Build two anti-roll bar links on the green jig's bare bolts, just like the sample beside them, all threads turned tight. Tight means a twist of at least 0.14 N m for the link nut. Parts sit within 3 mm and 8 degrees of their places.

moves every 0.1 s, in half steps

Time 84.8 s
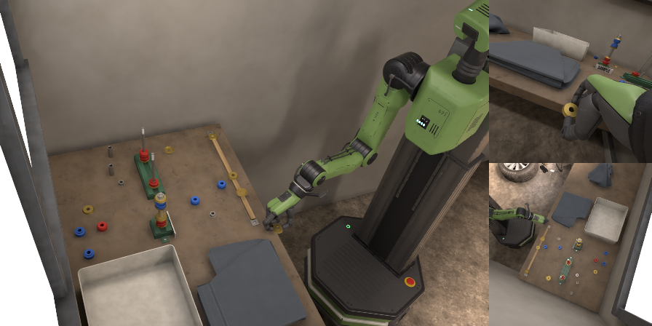C547 R566832487496593465409483464018t518524606i518569607m506544568r490541561e643807563

hold
hold
hold
R501502499501500499500t499503499i500495499m500500499r500501499
R500500497t499504499m500500497r500501498
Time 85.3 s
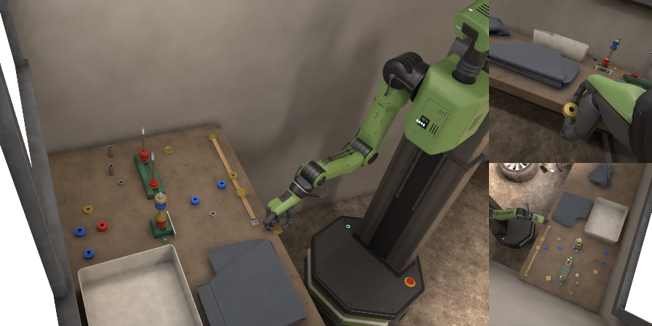C547 R566832487495593464409481464017t517524606i518569607m506544568r490541561e643807563

R500498497501500496500t500504499r500501497
R499498499501502496500m500500497
R497498497501502496500m500501498r500501497
R497498497501502496500
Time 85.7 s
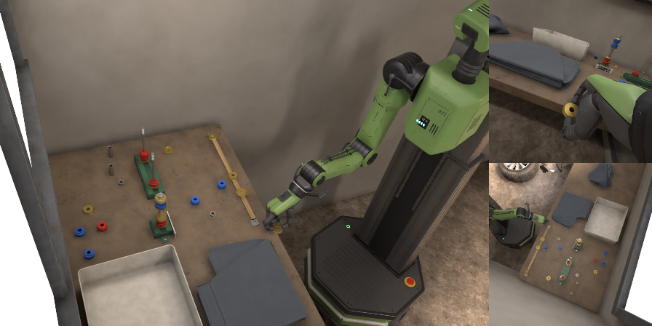C547 R566832487497594465408483464017t517524607i517568607m506544565r490542558e642807562

R499498499501502496500
R499498499501502496500
R499498499503500497500
R499498499503500497500
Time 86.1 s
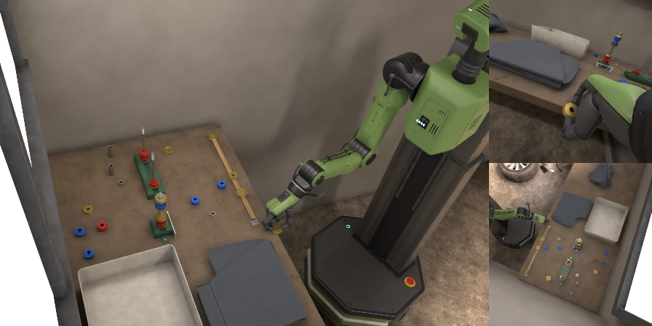C547 R566832487500594466407487465017t517524607i517568607m506545564r490543556e641807561

R499498499501502496500
R497498500503502494500
R497498500
R499498499501502496500
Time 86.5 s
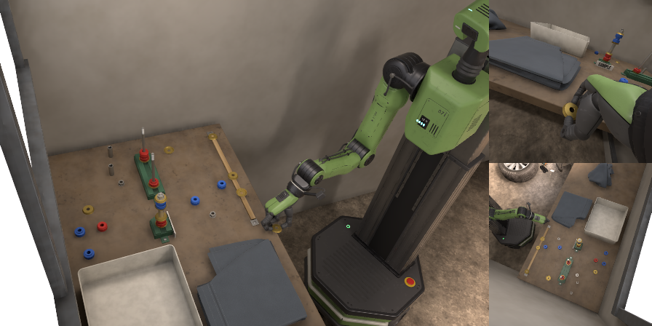C547 R565831487502595468407490465017t517524607i517568607m506545564r490543556e639806560

R499498499501502496500
R497496497501502496500
R490490496503504494500m500500501r500500501
R483484491503504492500
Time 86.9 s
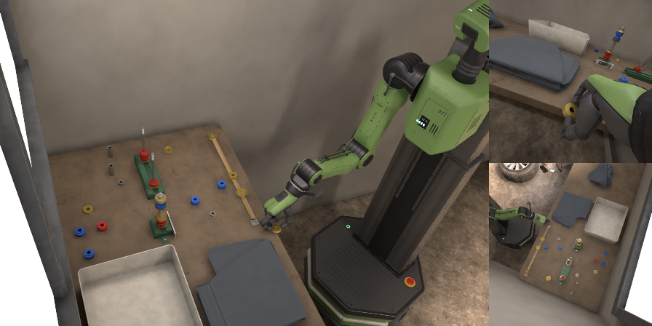C547 R564830486505595469406494467017t517524607i517568607m506545564r490543557e637806558

R477480489503506492500
R479480490503506492500
R486486494503504494500
hold
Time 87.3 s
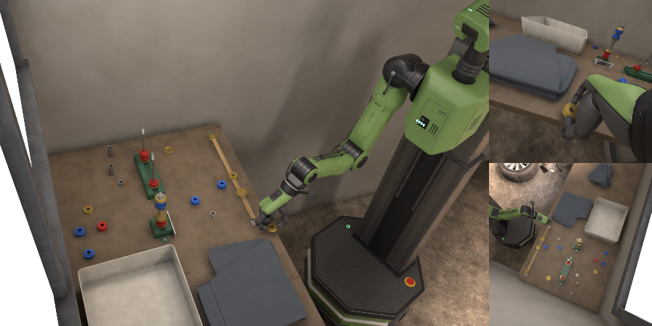C547 R561827484509595470405500470017t517525607i517568608m506545565r490543557e631804554

hold
hold
R501494499
R499488499
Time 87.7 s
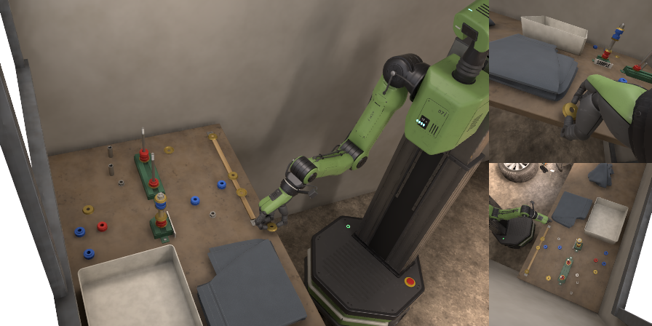C547 R561826484509595470405500470017t517525607i517568608m506545565r490543557e631804554

R483472497504500501500
R466456500508498503500
R448438501510500504500
R439428501508502503500
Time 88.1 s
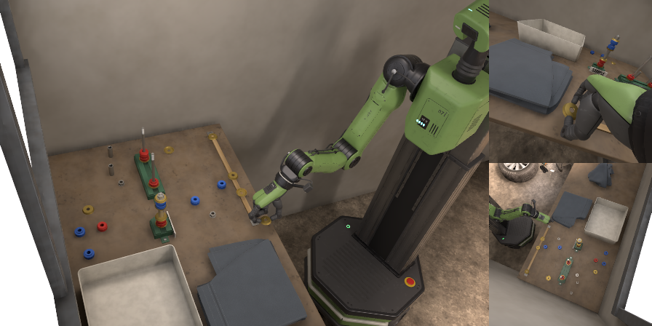C547 R553816484507597475405500470017t517525607i517568608m506545565r490543557e624801551

R435420503507506501500
R435416503506510500500
R435416505504512501500
R436416507501512501500
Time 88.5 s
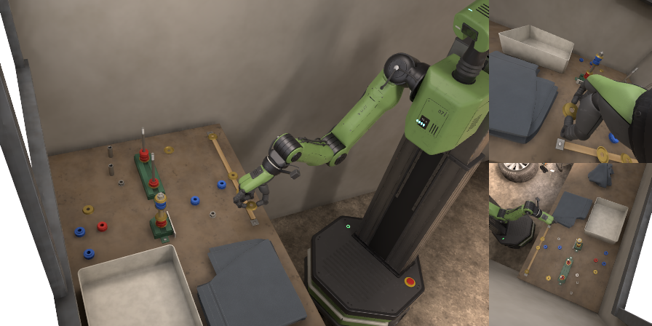C547 R539799485505597478403500476017t517525607i517568608m506545565r490543557e609792545

R436416507501512501500
R438414505500512500500
R439414507500512500500
R441416508500512500500
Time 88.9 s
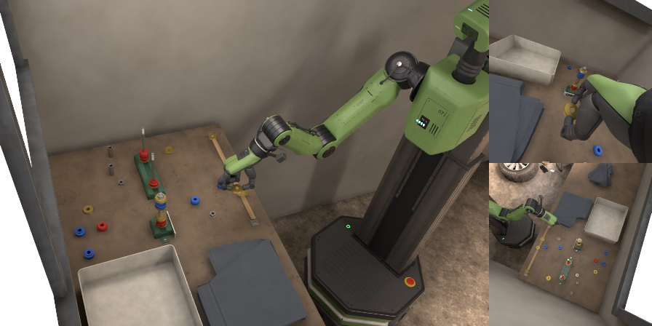C547 R527782486503598478401500485017t517525607i517568608m506545565r490543557e596779541

R445422510499512501500
R453434510499510501500
R473460507
hold
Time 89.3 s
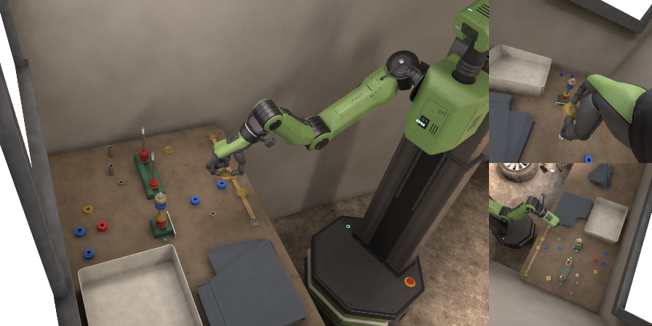C547 R519770487502597477400500491017t517525607i517568608m506545565r490543557e588768538

R500498500
hold
B500500499
B500500491
B500500475
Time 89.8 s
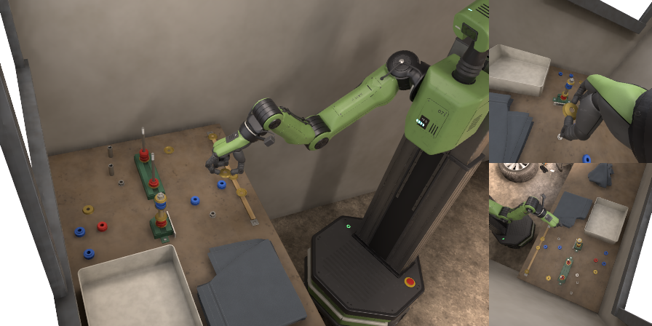C547 R518770490502597477400500492017t517525607i517568608m506545565r490543557e588768539

R500500503 B500500457
R500500506 B500500442
B500500433
R501500501 B500500430
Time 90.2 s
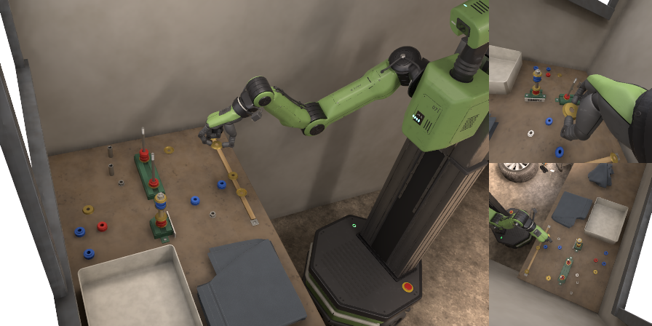C547 R510770521498597478400500509017t517525607i517568608m506545565r490543557e587768555

B500500433
B500500441
B500500454
R499498499 B500500470
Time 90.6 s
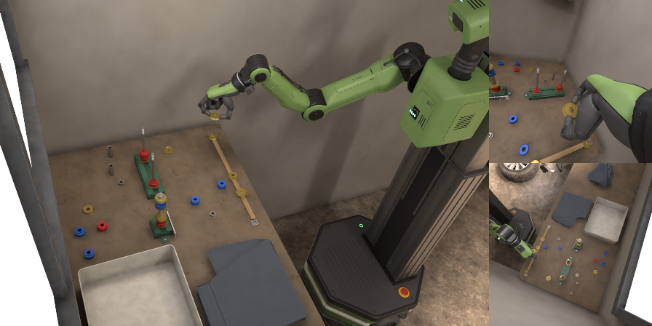C547 R508770550494597478403500524017t517525607i517568608m506545565r490543557e590768573

R499498496 B501500488
R500500494 B507500498
B517500502
B530500501
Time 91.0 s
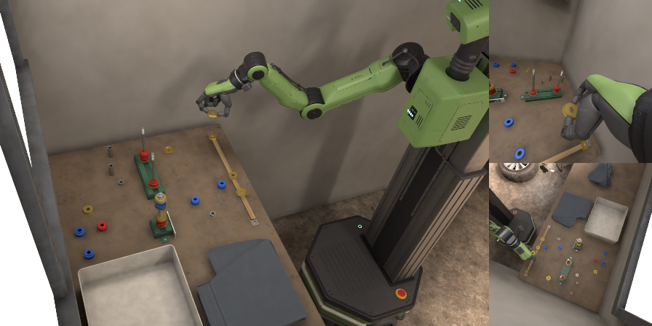C547 R504770550494597478403499525017t517525607i517568608m506545565r490543557e587768574

B541500501
B551500500
R496502499 B559500500
B565500500
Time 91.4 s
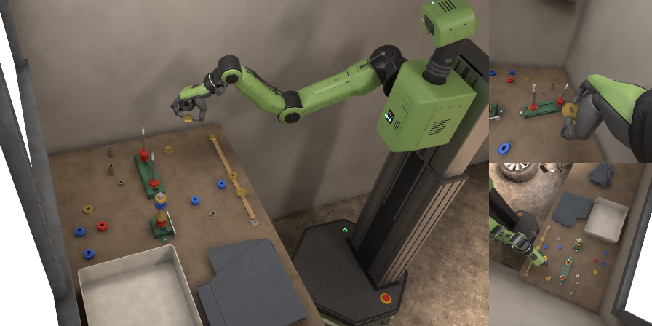C547 R483770542494597478403499525017t517525607i517568608m506545565r490543557e569768567

B568500500
B569500499
B569500499
B566500500
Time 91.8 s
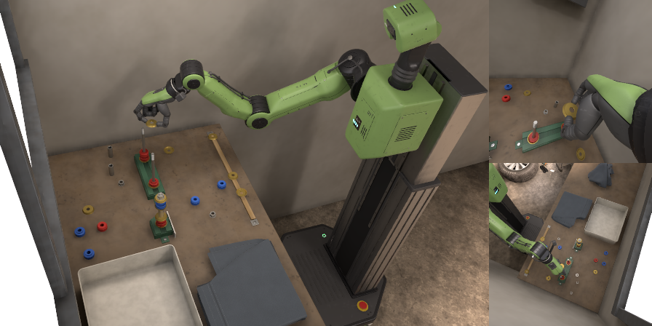C547 R456770532494597478403500525017t517525607i517568608m506545565r490543557e542768557

B559500500
B552500500
B543500500
B533500500
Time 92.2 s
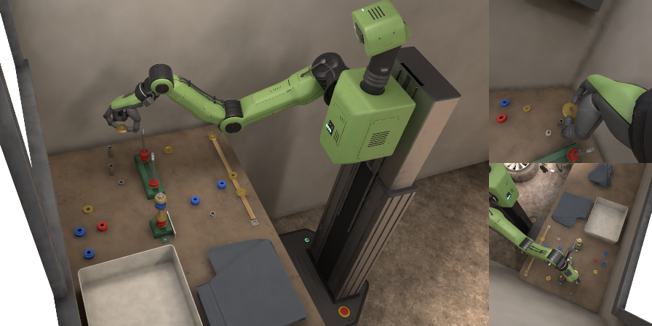C547 R437771524494597478403500525017t517525607i517568608m506545565r490543557e521768549

B520500500
B509500500
hold
hold
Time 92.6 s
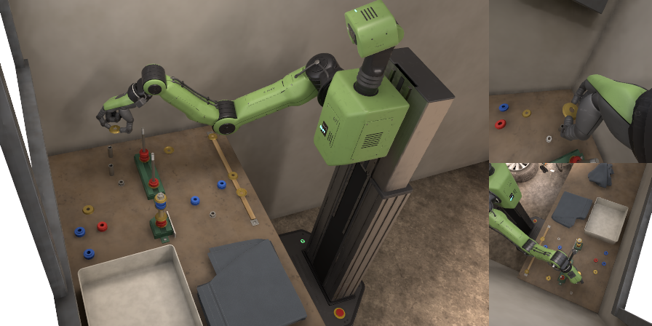C547 R434770523494597478403500525017t517525607i517568608m506545565r490543557e516768547

hold
hold
R513512518500506500500
R532522541500514500500
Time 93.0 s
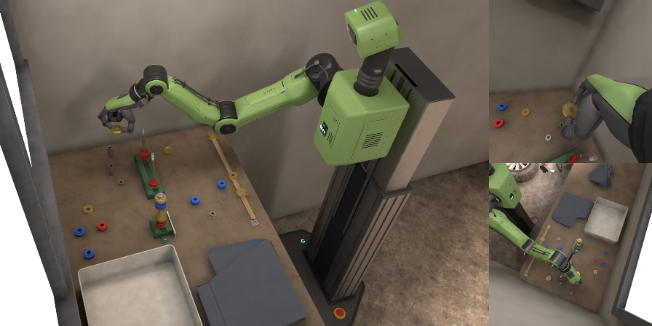C547 R436772526493597479404500528017t517525607i517568608m506545565r490543557e517769548

R551532562499522499500
R558538572499526499500
R558544569500526500500
R549544561501524499500t499503498i501496499r500499501
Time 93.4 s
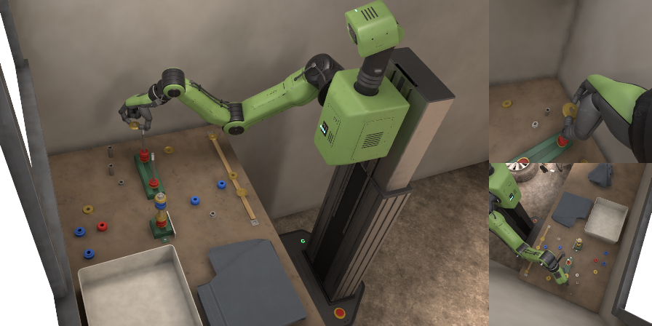C547 R447780540489597480411500545017t517525607i517568608m506545565r490543557e525780560

R535536541501516499500
R520528523501510499500
R508516509
hold
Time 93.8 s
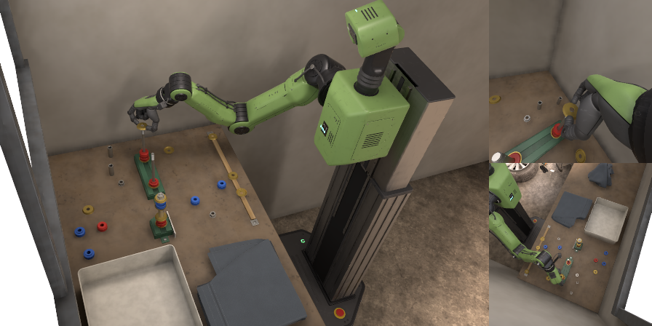C547 R450785544489597481414500550016t516525606i518568608m506545565r490542558e530784566

hold
hold
R500502500501498501500
R500504500
R500504500501496504500
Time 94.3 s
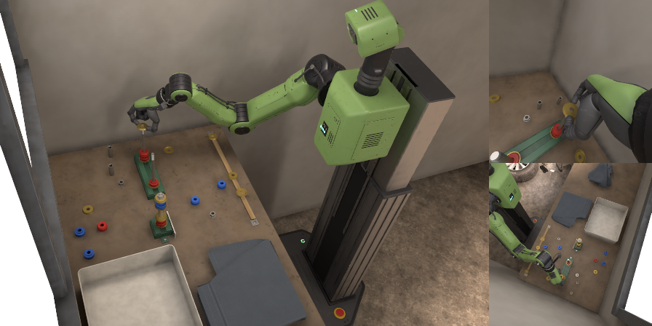C547 R450785544488598481413499549016t516525606i518568608m506545565r490542558e530785566

R500504500503496506500
R503506500503496506500
R501506499501496504500
R501508499503496503500
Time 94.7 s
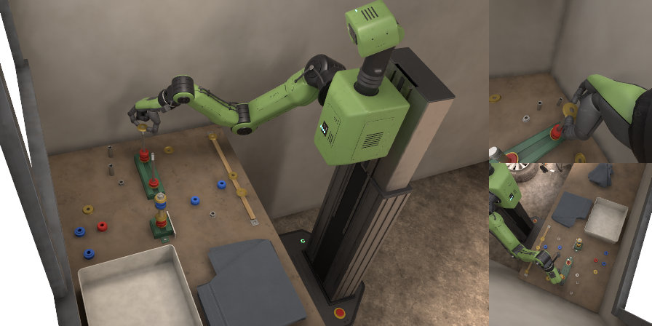C547 R450786544485597482412495547016t516525606i518568608m506545565r490542558e532786567

R500510500
R500518500501498501500
R500524500499500501500
R501526499494504503500
